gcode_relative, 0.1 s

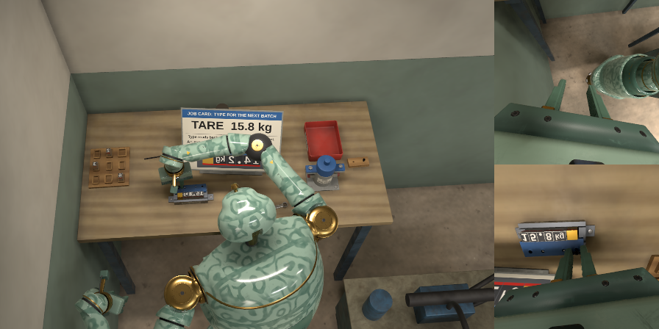R 534 71 56, 0 0 -100, 23 97 0, 16. L 258 419 45, 26 -34 -90, -75 -66 3, 41. Base. Camera -379 330 1841, 42 -26 -87, -48 -88 2

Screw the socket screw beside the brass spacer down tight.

T1 G91 G1 X-0.2 Y0.3 Z-0.5 A0.0 B0.0 C11.5 S15.5
